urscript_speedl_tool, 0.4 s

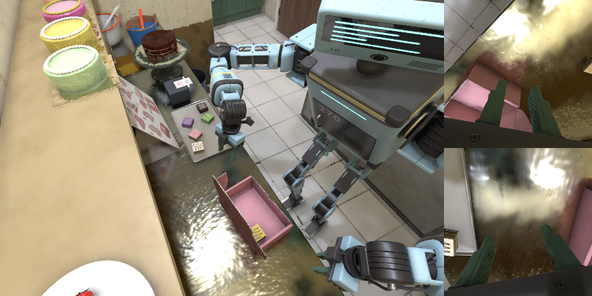R -24 764 558, -15 98 -15, 69 0 -73, 60. L 226 712 140, -33 93 18, -49 0 -87, 30. Base. Camera 1682, -5 79 61, 100 6 0

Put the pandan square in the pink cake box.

speedl(in_tool([0.120, -0.273, -0.020, -0.04, 0.00, -0.18]), a=5) # right
rq_move(106) # right
speedl(in_tool([0.000, 0.000, 0.000, 0.00, 0.00, 0.00]), a=5) # left
rq_move(187) # left
set_base([0.000, 0.000, 0.000])
